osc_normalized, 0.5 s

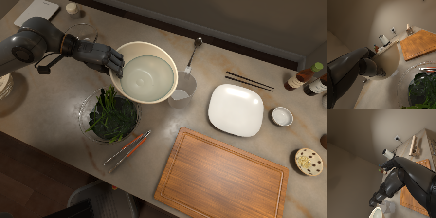R 523 -76 482, 51 86 -2, 83 -49 -26, 96, tips 17 -13 122, 29 106 124, 6 107 125, -18 107 121. L 504 421 230, 32 -21 -92, -82 42 -38, 2, tips 16 -42 125, 25 -67 123, 6 -55 125, -14 -62 120. Camera 547 74 714, 12 33 -94, 92 -38 -2

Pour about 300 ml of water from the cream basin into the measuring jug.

[0.000, 0.000, 0.000, 0.000, 0.000, 0.000, -1.00, 0.000, 0.000, 0.000, 0.000, 0.000, 0.000, 0.000, 0.000, 0.000, 0.000, 0.000, 0.000, 0.002, -0.010, -0.001, -0.008, -0.011, -0.014, 1.00, 0.000, 0.000, 0.000, 0.000, 0.000, 0.000, 0.000, 0.000, 0.000, 0.000, 0.000, 0.000]
